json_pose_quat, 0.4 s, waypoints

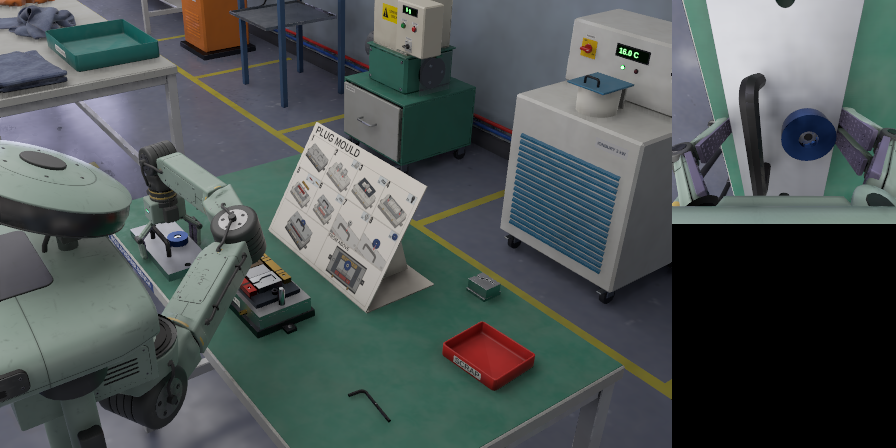R 501 557 6, 0 0 -100, 100 -1 0, 120. Base. Camera -38 -960 984, 48 72 -50, 83 -56 0
{"arm": {"position": [0.501, 0.557, 0.006], "rotation": [0.001, -0.710, -0.704, -0.002], "gripper": 0.120}, "base": [0.000, 0.000, 0.000]}

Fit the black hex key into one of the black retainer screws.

{"arm": {"position": [0.501, 0.558, 0.047]}}
